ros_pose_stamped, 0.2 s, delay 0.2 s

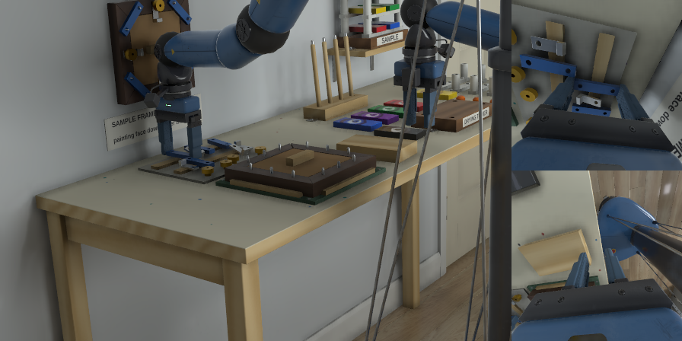R 239 -140 85, 0 0 -100, -99 -17 0, 32. L 632 193 26, 0 0 -100, 99 15 0, 78. Base. Camera -863 1221 500, 74 -61 -28, -65 -76 -6
right_pose: {position: {x: 0.2395, y: -0.1399, z: 0.0854}, orientation: {x: 0.764, y: -0.645, z: 0.001, w: 0.001}}
right_gripper: {position: 0.0320}
left_pose: {position: {x: 0.6317, y: 0.1928, z: 0.0263}, orientation: {x: 0.653, y: 0.757, z: 0.001, w: 0.001}}
left_gripper: {position: 0.0776}
base: {forward: 0.0000, left: 0.0000, turn_left: 0.000}

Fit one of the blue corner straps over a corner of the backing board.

right_pose: {position: {x: 0.2395, y: -0.1398, z: 0.0854}, orientation: {x: 0.764, y: -0.645, z: 0.001, w: 0.001}}
left_pose: {position: {x: 0.6322, y: 0.1928, z: 0.0301}, orientation: {x: 0.653, y: 0.757, z: 0.002, w: 0.002}}
left_gripper: {position: 0.0678}
